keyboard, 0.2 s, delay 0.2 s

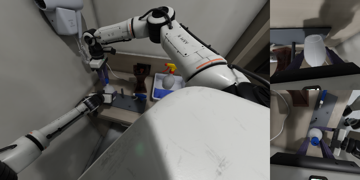R -194 388 456, 0 100 0, -10 0 -100, 47. L -192 499 459, 7 56 83, -100 0 8, 89. Base. Head -47 46. Camera 567, 0 72 69, 100 0 0

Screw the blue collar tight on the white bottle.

R> f1 q11 x1 L> x10
